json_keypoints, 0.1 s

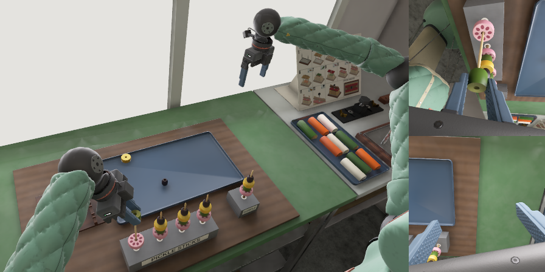R 762 -336 1198, 0 0 -100, 0 -100 0, 110. L 599 288 1102, -29 -41 -87, 81 -59 0, 26. Base. Camera 208 533 1809, 48 -56 -67, -68 -72 12
{"right": {"points": [762.3, -335.7, 1317.9, 762.0, -270.7, 1197.9, 762.0, -400.7, 1198.0]}, "left": {"points": [634.7, 336.2, 1206.2, 618.0, 274.0, 1102.4, 580.8, 301.2, 1102.3]}, "base": [0.0, 0.0, 0.000]}

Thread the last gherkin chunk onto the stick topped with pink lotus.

{"right": {"points": [762.5, -335.1, 1317.8, 762.3, -270.3, 1197.7, 762.3, -400.3, 1197.9]}, "left": {"points": [634.6, 336.9, 1195.0, 617.1, 275.1, 1091.3, 581.6, 301.0, 1091.2]}}
